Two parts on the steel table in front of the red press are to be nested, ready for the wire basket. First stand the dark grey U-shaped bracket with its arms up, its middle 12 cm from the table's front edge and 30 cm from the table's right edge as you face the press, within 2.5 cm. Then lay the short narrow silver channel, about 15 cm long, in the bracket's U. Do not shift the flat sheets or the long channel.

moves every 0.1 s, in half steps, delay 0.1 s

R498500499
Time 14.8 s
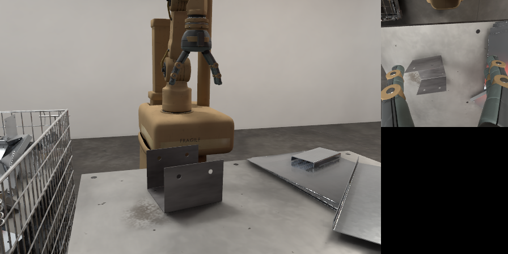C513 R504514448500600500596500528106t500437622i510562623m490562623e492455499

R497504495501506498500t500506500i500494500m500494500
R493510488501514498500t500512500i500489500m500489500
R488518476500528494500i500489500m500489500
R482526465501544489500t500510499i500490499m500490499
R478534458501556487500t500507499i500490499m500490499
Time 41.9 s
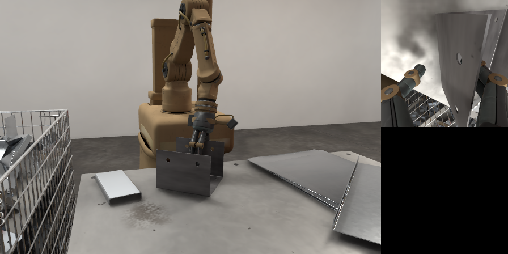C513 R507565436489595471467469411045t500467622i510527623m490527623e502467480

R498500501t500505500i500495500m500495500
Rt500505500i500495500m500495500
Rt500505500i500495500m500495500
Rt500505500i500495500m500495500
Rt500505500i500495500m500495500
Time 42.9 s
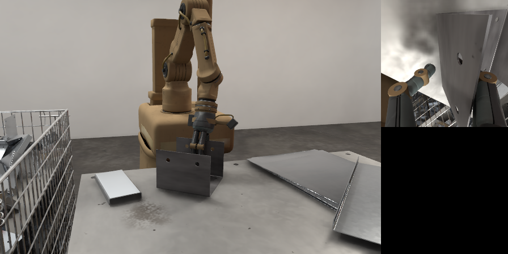C513 R507565436489595472467470410018t500481622i510514623m490513623e502467480

Rt500504500i500495500m500495500
Rt500504500i500495500m500495500
Rt500504500i500499500m500501500
Rt500504501i500501500m500501500
Rt500505500
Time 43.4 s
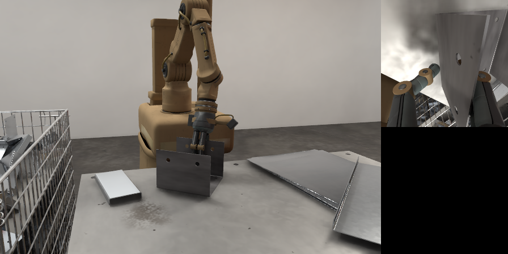C513 R507565436489595472467470410007t500487622i510509624m490509624e502467480

Rt500505500
Rt500506500
Rt500505500
Rt500503499i500497499m500497499
Rt500512493i500488495m500488495
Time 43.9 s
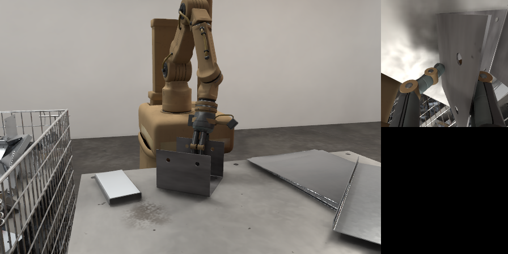C513 R507565436489595472467470410001t500494622i510509623m490509623e502467480

Rt500523483i500478488m500478488
Rt500529476i500474484m500474484
Rt500528478i500475485
Rm500475485
Ri500475485
R498496499
hold
R498496499498500501500
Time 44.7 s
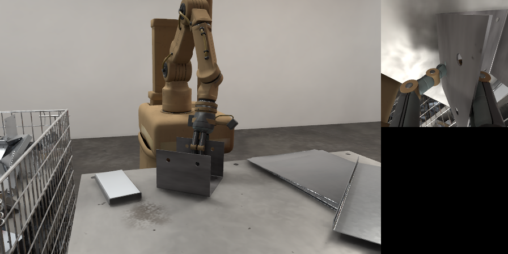C513 R507565436489595472467470410000t500497620i510507622m490507622e502467480

hold
hold
R502482499
R507470502
R520472513
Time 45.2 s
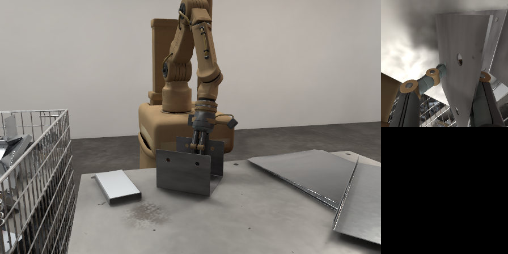C513 R507564436489595472467470410000t500496620i510507622m490507622e502466481

R533482522
R530502519
R517518510
R505518505
R500510500
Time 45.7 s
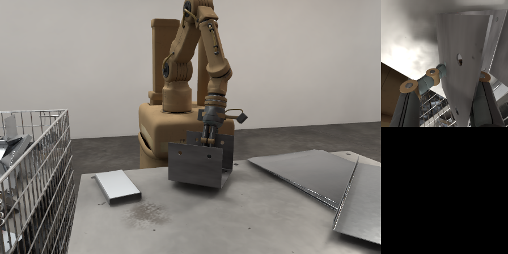C513 R514563440489595472467470410000t500496620i510507622m490507622e505465484

R500504500
hold
hold
R498496499
R497498497t500521486i500481489m500480489
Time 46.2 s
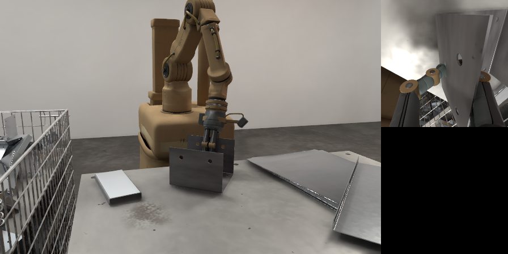C513 R514565441489595472467470410000t500496620i510507622m490507622e506466483

R498496499t500508496i500493497m500493497
Rt500499500i500501500m500501500
R499494498t500499500
R499490498t500499500i500502500m500502500
R498478499t500499499i500502500m500502500
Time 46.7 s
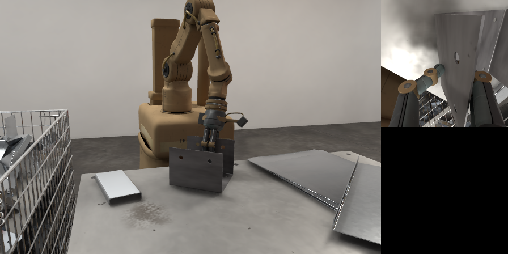C513 R514564441489595471467469411001t500493621i510508623m490508623e506466483

R498462499t500494500i500506500m500506500
R497434497t500486500i500512500m500511500
R495408495500502500500t500479500i500516500m500516500
R475402492503508497500t500479501i500519501m500519501
R447414487507516494500t500480500i500520500m500520500
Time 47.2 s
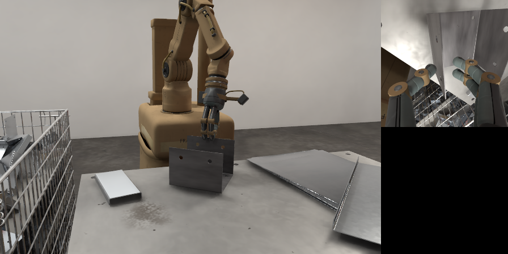C513 R513547440489595471466469411027t500478621i510520623m490520623e501460491

R413452476510528489500t500481501i500521500m500521500
R388490468511538487500t500481501i500521500m500521500
R379516464510540485500t500483500i500517500m500517500
R379530466508540483500
R380540468507540486500
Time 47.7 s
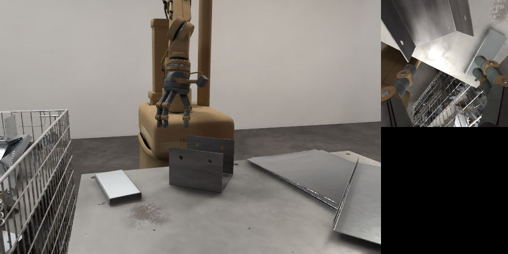C513 R488540433496598482438483423083t500451623i510548624m490548624e490458491

R382548469505538486500
R391550471503534487500t500499500
R400550475501532487500
R418544480499526490500
R436534484500520494500
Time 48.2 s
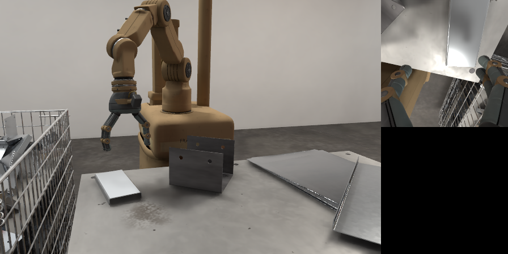C513 R460553426506599486416497446089t500447622i510551623m490551623e474469478

R456524489499514496500
R471516493499510498500
R484508496
hold
hold
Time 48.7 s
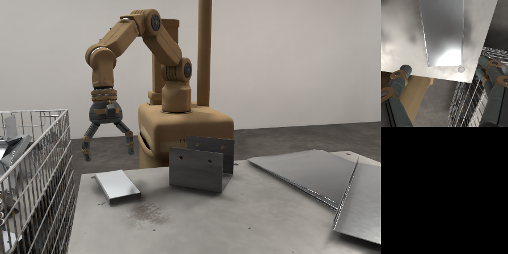C513 R451557424508599485411500454089t500447622i510551623m490551623e467476475

hold
hold
hold
R500504500
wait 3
R501512498
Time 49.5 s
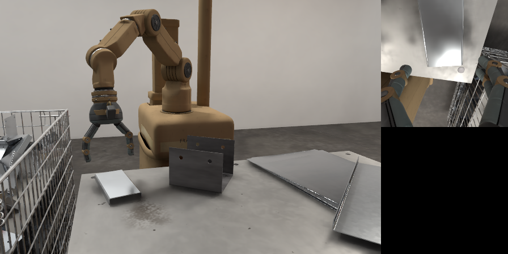C513 R451558424508599485411500454089t500447622i510551623m490551623e467476475

R501526498
R501538498500498500500
R501548498
R499546498
R499536498
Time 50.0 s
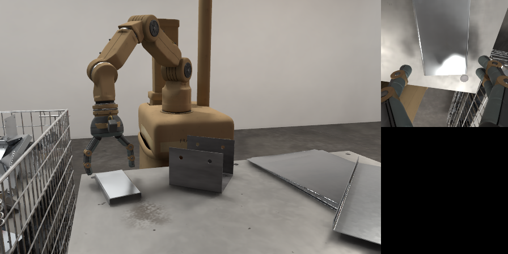C513 R452567424508599485412500453089t500447622i510551623m490551623e466480472

R500524500
R500514500
hold
Rm500501500
R499502498
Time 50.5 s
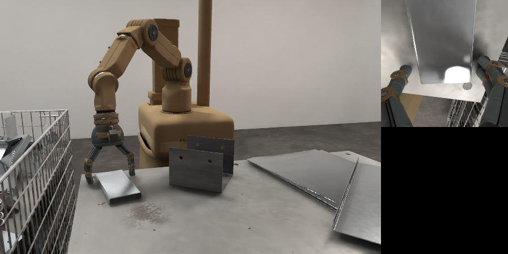C513 R452571424508599485412500453090t500447622i510551623m490551623e466483470

hold
R499502498499500498500t500504500i500498500m500498500
Rt500509500i500492500m500492500
Rt500512500i500489500m500488500
Rt500510500i500489500m500488500
R500502500t500507500i500489500m500487500
Rt500495501i500501500m500493501
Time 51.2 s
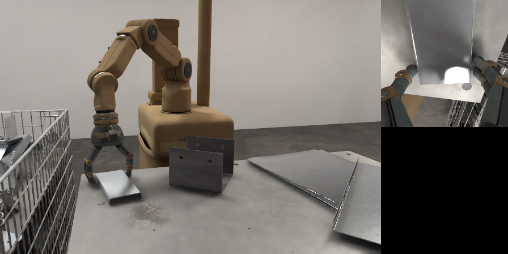C513 R452571424508598484412500453072t500457622i510542623m490545623e466483471

Rt500508501i500489500m500491501
Rt500525498i500478498m500481500
Rt500538492i500469495m500470496
hold
Rt500538489i500465492m500466493
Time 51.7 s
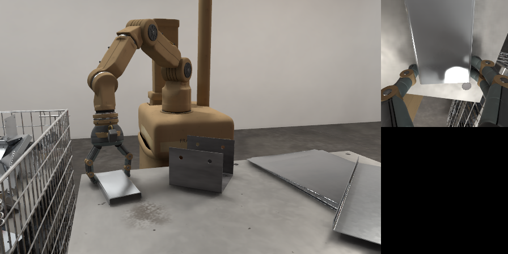C513 R451571424508598484412500453066t500459623i510540623m490540623e466483471

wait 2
R500494500
R502482499
R502460499
R504442501500498500500
R513430503500492500500
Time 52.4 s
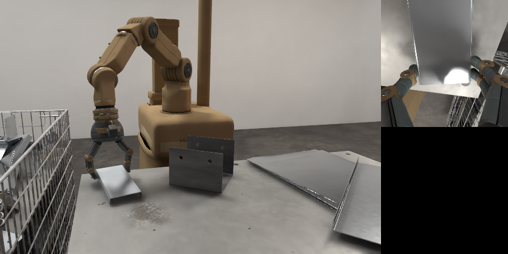C513 R452567424508598485412500453066t500459622i510539623m490539623e466480472

R524424504500486500500
R530432504499484498500
R530448504501484498500
R521466503502488499500
R513480501500492500500
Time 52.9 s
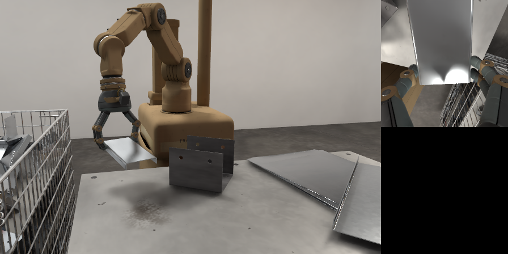C513 R458549425510599486418500443066t500459622i510539623m490539623e471471478

R504490501
hold
hold
R500500500499500498500
hold
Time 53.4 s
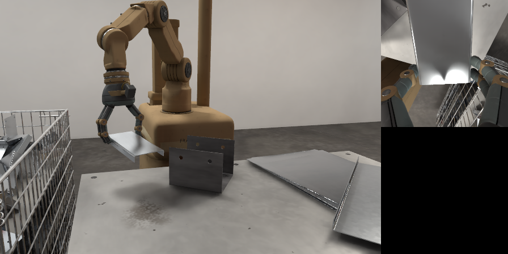C513 R460546426510599486420500440066t500459622i510539623m490539623e472469478

hold
R502492499498498499500
R508482500497496497500
R515466502495492495500
R522454505493488496500
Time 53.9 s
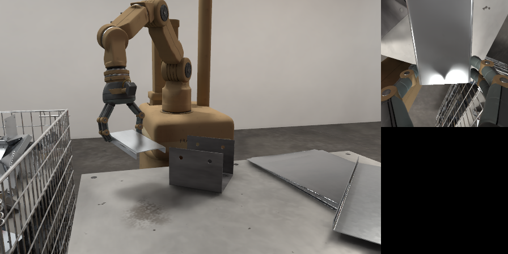C513 R461545426511598485421500439066t500459622i510539623m490539623e473468479

R535444507492482494500
R546442509494476491500
R556456510496470493500
R563476510497466495500
R565492512499466496500
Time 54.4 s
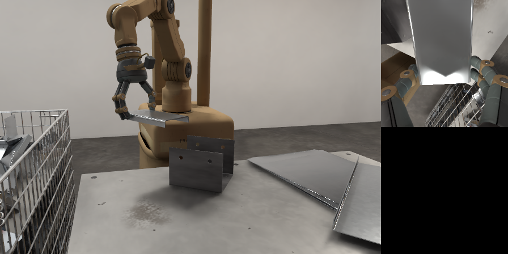C513 R471531428519597482434500425066t500459622i510539623m490539623e477462486

R563502510499466498500
R556506510499470498500
R548506508501474498500
R537504507501480498500
R528502505499484498500
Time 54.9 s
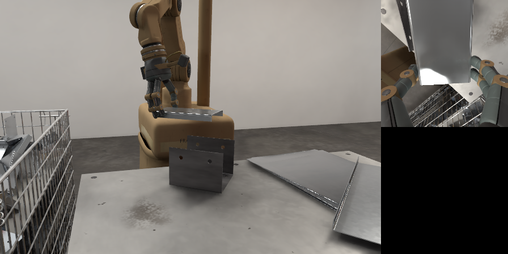C513 R488531431524596488458500409066t500459622i510539623m490539623e483460487

R519502503499488498500
R513502501499494498500
hold
R500498500501498498500
hold
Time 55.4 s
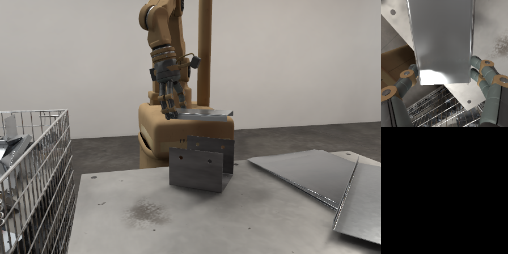C513 R493532432526596490466499406066t500459622i510539623m490539623e484460487

hold
R498512499
R498528499
R498552501500502500500
R496574501
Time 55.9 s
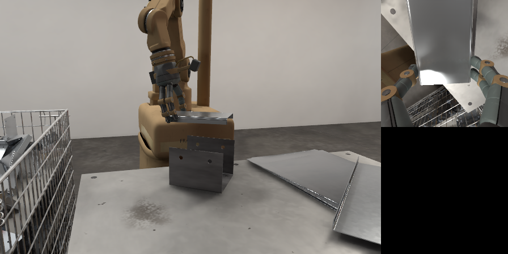C513 R493535432526596491467500406066t500459622i510539623m490539623e484461486

R496582501
R498582501
R498576501498502501500
R498566501
R498556501
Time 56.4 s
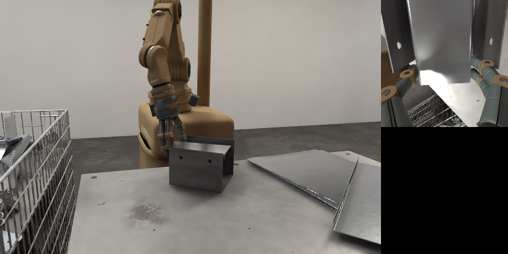C513 R493556432526596491466500406066t500459622i510539623m490539623e483467478

R498548499
R498538499
R498530501
R500520500
R500512500
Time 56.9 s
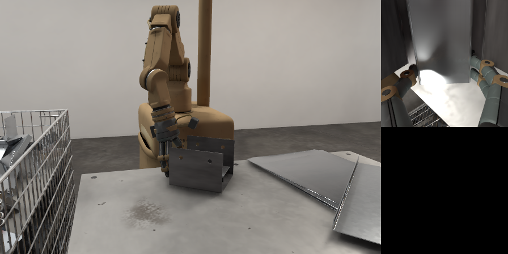C513 R492569432526596490465500406066t500459622i510539623m490539623e482474472

hold
R498500499
hold
hold
R500500500503500505500t500530494i500474495m500475496
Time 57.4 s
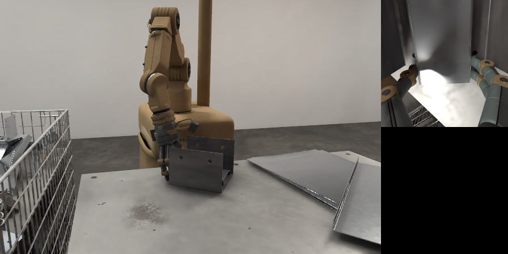C513 R492571432526596490466500406066t500459622i510539623m490539623e482475471

R500500500505500509500t500510500i500491500m500491500
R499500498502500508500t500499500i500501500m500501500
Rt500499500
Rt500499500i500502500m500502500
Rt500499500i500502500m500502500
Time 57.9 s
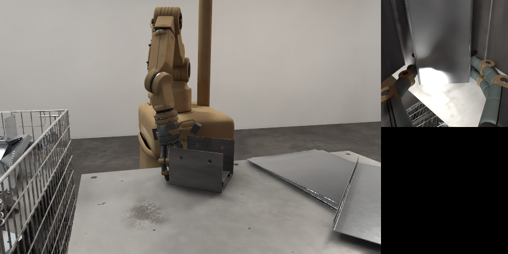C513 R492571432520598492466499406070t500456622i510541623m490541623e484474471

Rt500495500i500506500m500506500
Rm500505500
Rt500497500i500504500
R498498501m500501500
R488490503t500501500
R477474506
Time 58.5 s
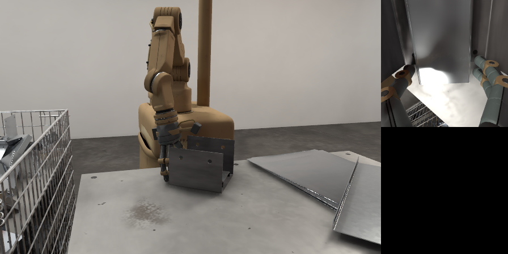C513 R492570432521598492466500406080t500452622i510546624m490546623e484474471

R473442507
R477412508
R485392506
R490384503
R492394502
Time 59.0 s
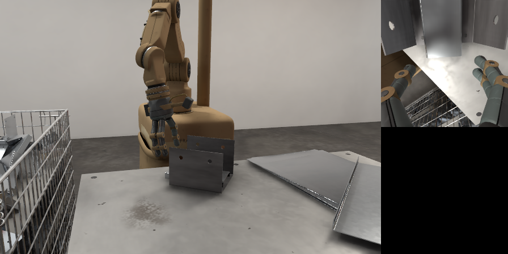C513 R487552434521597491465499406079t500453622i510546624m490546623e482465481

R494412500
R496440499
R498464499
R498482499
hold
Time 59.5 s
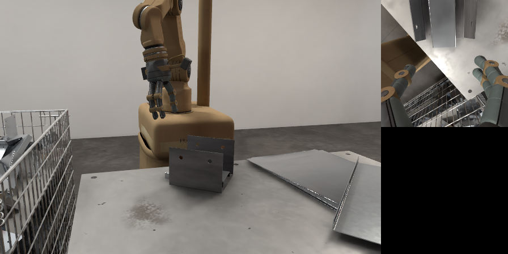C513 R486531435520598492466499406079t500453622i510546624m490546623e483459489

hold
hold
hold
hold
hold
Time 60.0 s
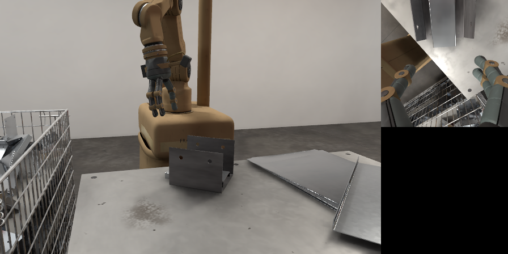C513 R486531435521598492466499406079t500453622i510546624m490546623e483459489

hold
hold
hold
